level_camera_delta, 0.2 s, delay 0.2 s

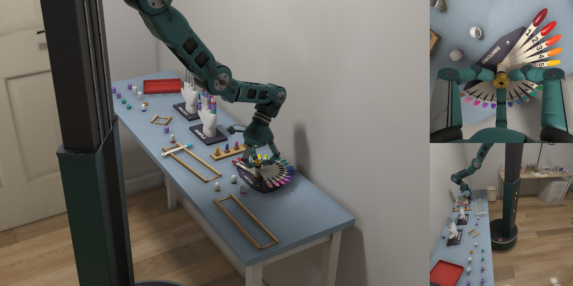R 135 1034 1625, 1 100 0, 70 0 72, 29, tips 0 -23 136, 20 11 136, -19 11 136. Base. Camera 1870, 0 50 86, 100 1 0

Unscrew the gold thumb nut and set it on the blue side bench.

R500500499501610500501t500500500i500500500m500500500 B500500500
